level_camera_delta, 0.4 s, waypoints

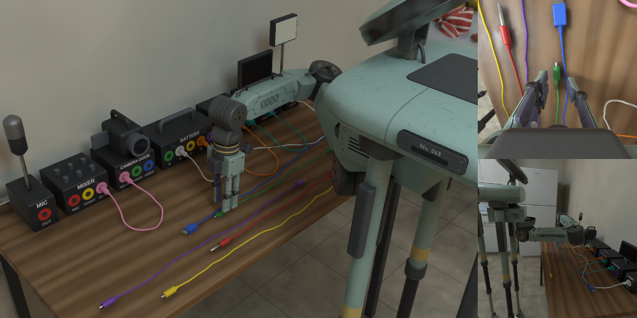R -37 859 1108, -5 100 -5, -68 0 74, 34. Base. Camera 905, 0 55 83, 100 0 0

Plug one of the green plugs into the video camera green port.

R502505501500496500489 B500500500
